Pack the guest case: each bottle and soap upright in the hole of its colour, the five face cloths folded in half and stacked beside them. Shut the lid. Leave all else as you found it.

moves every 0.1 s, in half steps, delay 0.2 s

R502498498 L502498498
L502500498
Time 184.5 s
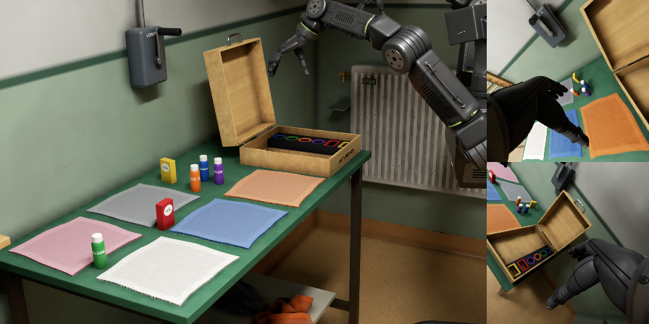C519 R603563781500600500402500520081t513490603i518589604m503590605r489590602l476588586e684557753 L527586694500600500598500480081t513510603i518411604m503410605r489410602l476412586e597562632

R502500498
Re505494503 Le499490496
Re509488504 Le499482494
Re511484504 Le498474492
Re513482505 Le498472490
Re516480507 Le498468490
Re516476507 Le498462490
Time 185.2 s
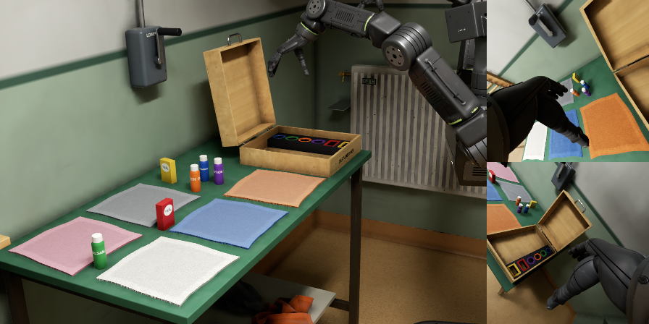C519 R603563781500600500402500520081t513490603i518589604m503590605r489590602l476588586e686555753 L527586694500600500598500480081t513510603i518411604m503410605r489410602l476412586e596559631

Re518472509 Le498458490
Re520470508 L504500497e496456491
Re520466508 Le496452491
R503500495e520464508 Le494450491
Re520462508 L501500496e495448493
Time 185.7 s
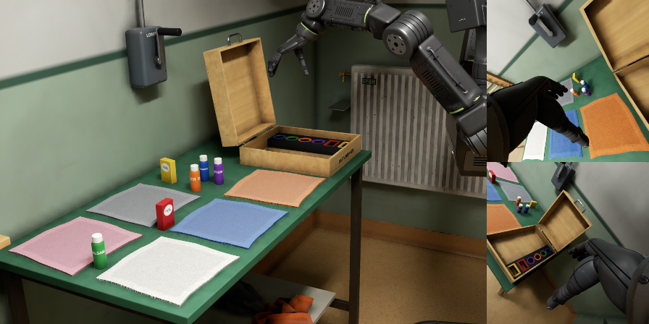C519 R603563781500600500402500520081t513490603i518589604m503590605r489590602l476588586e690549755 L528586694500600500598500480081t513510603i518411604m503410605r489410602l476412586e596550629

Re518462511 Le495448495
Re516460509 Le493448497
Re516460509 Le494448499
R502498498e514458509 Le494450501
Re512458508 Le495450503
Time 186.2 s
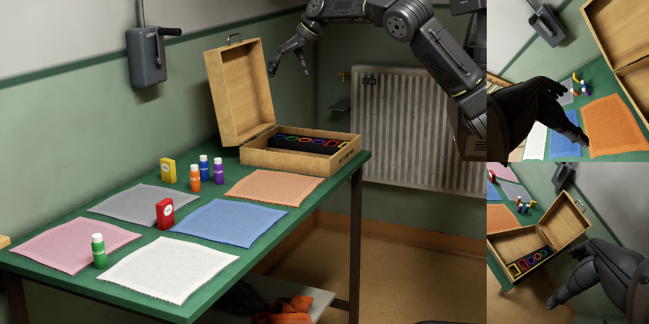C519 R603563781500600500402500520081t513490603i518589604m503590605r489590602l476588586e694541756 L527586694500600500598500480081t513510603i518411604m503410605r489410602l476412586e595539628

Re512458508 Le493452504
Re510458508 Le493452505
Re510458508 Le493454507
Re507456507 Le493454507
Re507456507 Le492454510
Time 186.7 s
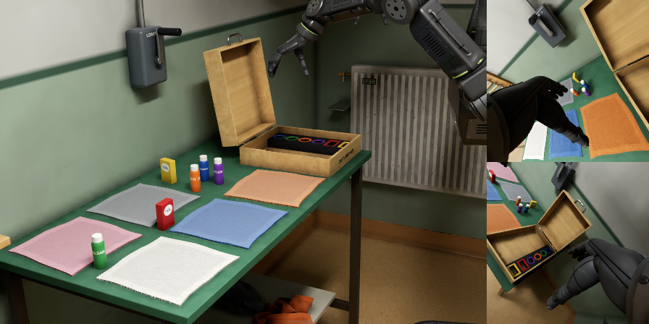C519 R603563781500600500402500520081t513490603i518589604m503590605r489590602l476588586e696532758 L527586694500600500598500480081t513510603i518411604m503410605r489410602l476412586e594529628

Re505454507 Le492456510
Re505458505 L502496498e494460511
Re503464505 Le494466511
R502496498e501470504 Le496474509
Re501476504 Le495478507
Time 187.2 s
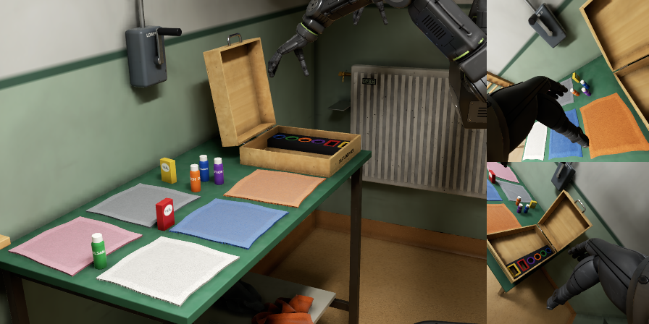C519 R603563781500600500402500520081t513490603i518589604m503590605r489590602l476588586e698524759 L527586694500600500598500480081t513510603i518411604m503410605r489410602l476412586e593520630

hold
R503496495e500484502 Le497486505
L503496495
hold
hold
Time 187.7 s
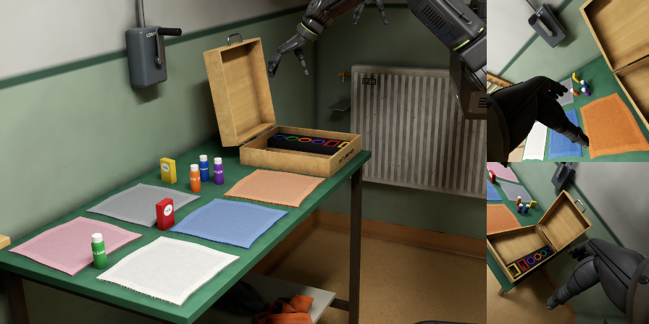C519 R603563781500600500402500520081t513490603i518589604m503590605r489590602l476588586e698520759 L527586694500600500598500480081t513510603i518411604m503410605r489410602l476412586e592516631

hold
hold
L502500500502500500500
L510506508513496493500
L521516524531488480500
L538524545556476462500
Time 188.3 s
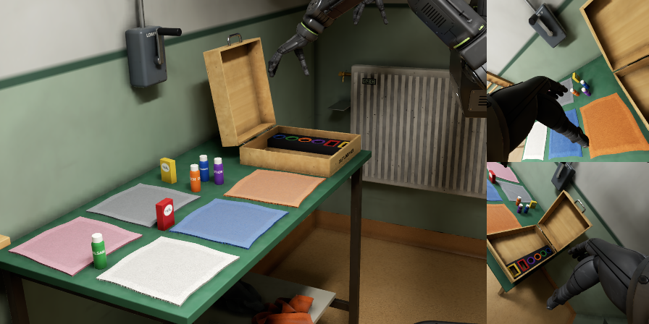C519 R603563781500600500402500520081t513490603i518589604m503590605r489590602l476588586e698519759 L528587695501600502598499481081t513510603i518411604m503410605r489410602l476412586e592516631

L552526565580462441500
L561512580602444420500
L558488584622424396500
L542454577636406373500
L506422552645388347500
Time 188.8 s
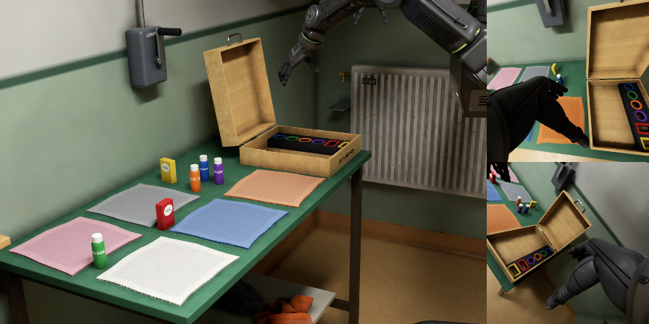C519 R603563781500600500402500520081t513490603i518589604m503590605r489590602l476588586e698519759 L540589713533566568589455501081t513510603i518411604m503410605r489410602l476412586e583523622

L458404506648374322500
L406406449650366301500
L363434385651362284500
L338482322653362274500e482640357
L340540269655362273500e505640352
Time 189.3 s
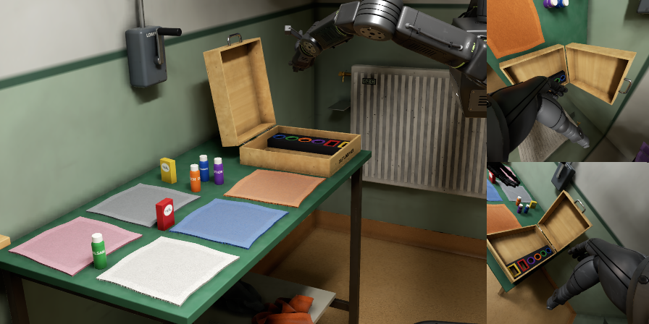C519 R603563781500600500402500520081t513490603i518589604m503590605r489590602l476588586e698520759 L528569713470467589501406465081t513510603i518411604m503410605r489410602l476412586e571543599

L367596235656362279500e527632358
L412636222652362292500
L462656230642362313500
L510656253625362338500
L545644285603368363500
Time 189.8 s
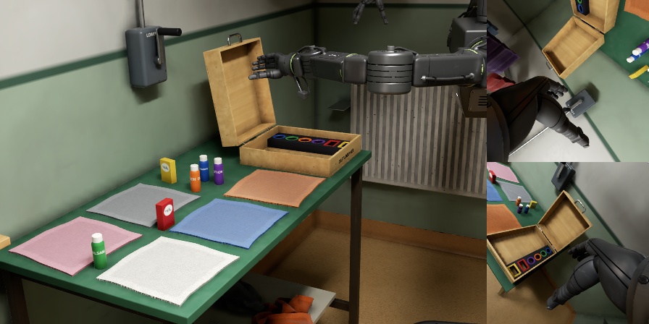C519 R603563781500600500402500520081t513490603i518589604m503590605r489590602l476588586e698520759 L500593654414551495519523404081t513510603i518411604m503410605r489410602l476412586e576568571

L567622317583374385500
L578600348565384405500
L579580376548398423500
L574560402535414440500
L562542424524432455500
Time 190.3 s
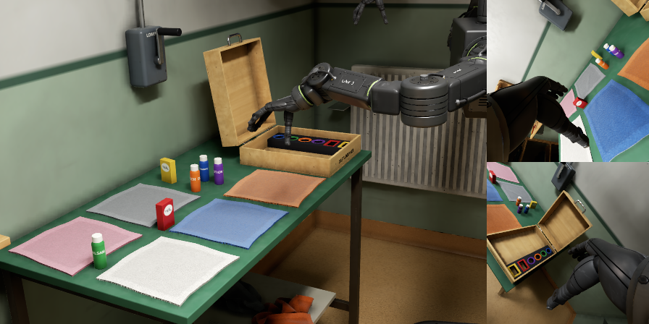C519 R603563781500600500402500520081t513490603i518589604m503590605r489590602l476588586e698520759 L515617620482598493594516470081t513510603i518411604m503410605r489410602l476412586e589577555

L545526448515452471500
L527514472509472482500
L514506487
hold
hold
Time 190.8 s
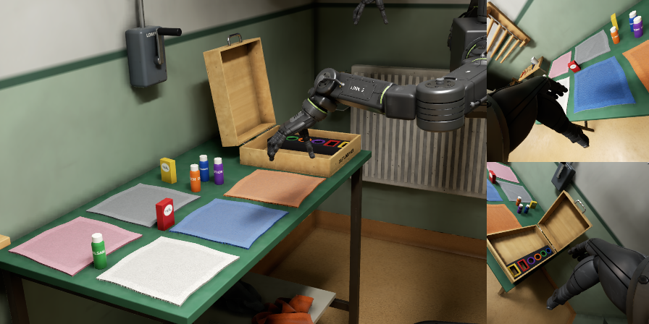C519 R603563781500600500402500520081t513490603i518589604m503590605r489590602l476588586e698520759 L523622612500600500600500498081t513510603i518411604m503410605r489410602l476412586e594577551

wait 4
L504498499
hold
hold
hold
R502500500
R502502502
R501510506496502503500
R501520514491504504500e502526528
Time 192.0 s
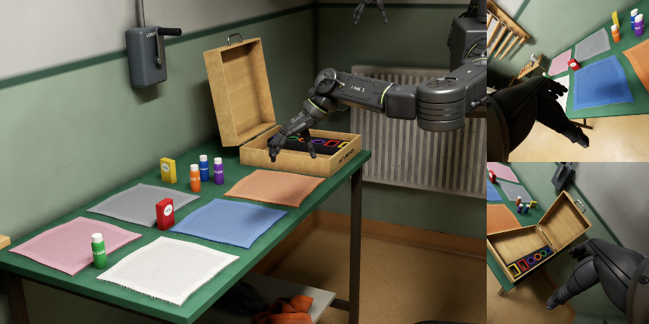C519 R603563781500600500402500520081t513490603i518589604m503590605r489590602l476588586e698520759 L524622612500600500600500498081t513510603i518411604m503410605r489410602l476412586e594577551

R498534521483506505500e503546544
R493550526477508507500e500564559
R487568525473510505500e493580569
R475586519468510504500e485598576
R461600508466508503500e469612582
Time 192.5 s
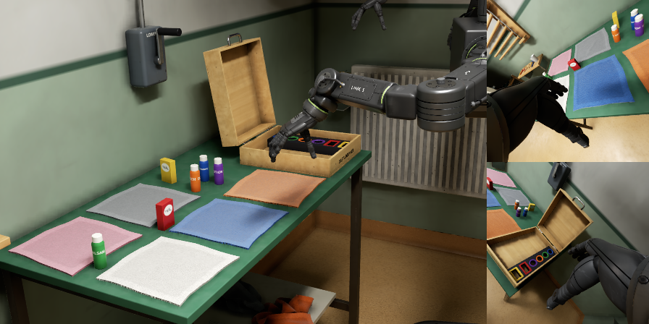C519 R601572785496599485403500525081t513490603i518589604m503590605r489590602l476588586e699529768 L524622612500600500600500498081t513510603i518411604m503410605r489410602l476412586e594577551

R442614493464506501500e451626583
R423624471463502497500e428634580
R403630444464496495500e404638572
R387628413468492492500e380638563
R372620381474486491500
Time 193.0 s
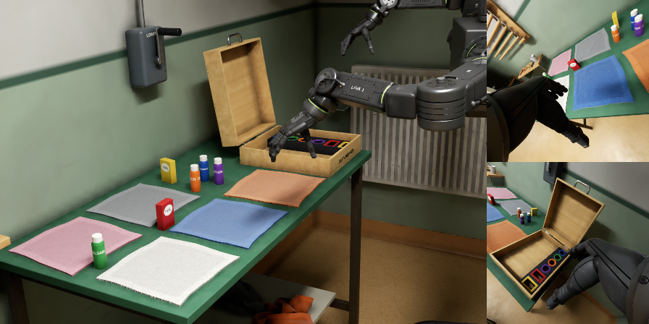C519 R589594782496592462404507527081t513490603i518589604m503590605r489590602l476588586e688555785 L524622612500600500600500498081t513510603i518411604m503410605r489410602l476412586e594577551

R365608347482480489500e332616525
R364592319490476490500e313598503
R368574298500472492500e302572480
R379554282509470494500e298548459
R394538274518468498500e300522438
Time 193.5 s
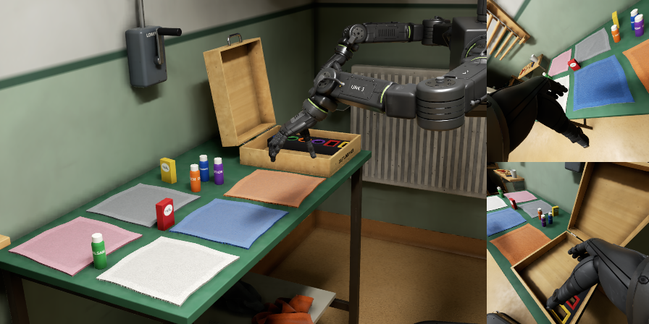C519 R562616752510586450402518511081t513490603i518589604m503590605r489590602l476588586e654578790 L523622612500600500600500498081t513510603i518411604m503410605r489410602l476412586e594577551

R413524277525468503500e308502418
R428514284530470508500e324482405
R445506299533472514500e345466396
R461500316536474519500e364456389
R474496338535476522500e389450392
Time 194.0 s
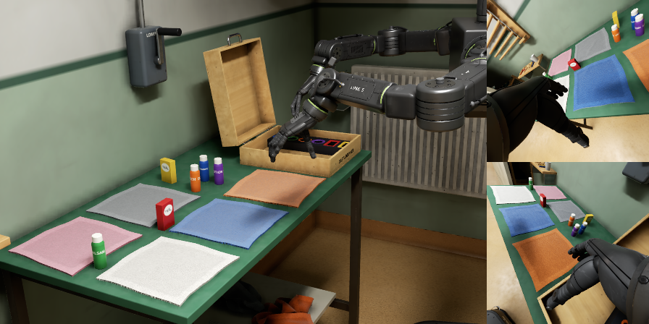C519 R543623707518593469402517492081t513490603i518589604m503590605r489590602l476588586e616579774 L523622612500600500600500498081t513510603i518411604m503410605r489410602l476412586e594577551

R482494359533478524500e410450396
R489494382529482523500e427456400
R493494405525486522500e447462417
R498494427520488518500e462466432
R500494449513490516500e473472446
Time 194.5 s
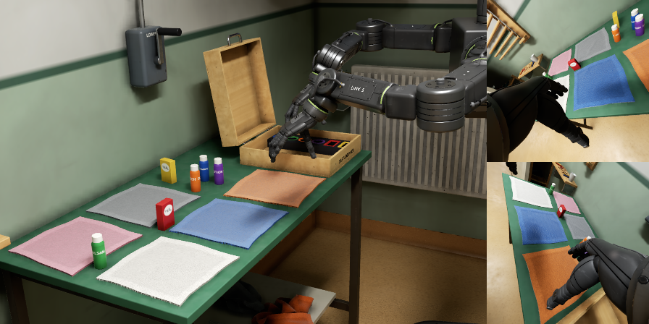C519 R538622678505600495402504480081t513490603i518589604m503590605r489590602l476588586e597569753 L523622611500600500600500498081t513510603i518411604m503410605r489410602l476412586e594577551

R500496469508494511500e486484470
R501498485
hold
R502498502500500500500
hold
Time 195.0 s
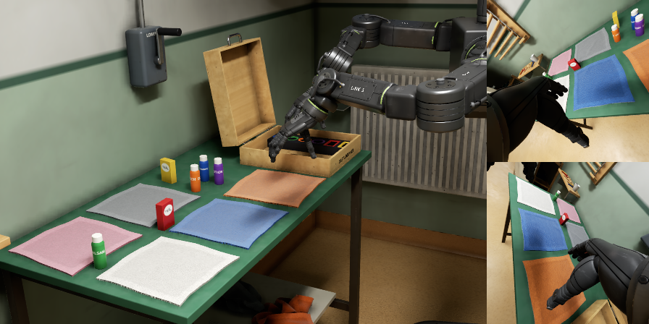C519 R538622672500600500403500476081t513490603i518589604m503590605r489590602l476588586e593565746 L523622612500600500600500498081t513510603i518411604m503410605r489410602l476412586e594577551

hold
hold
hold
hold
R505498503
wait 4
B502504498
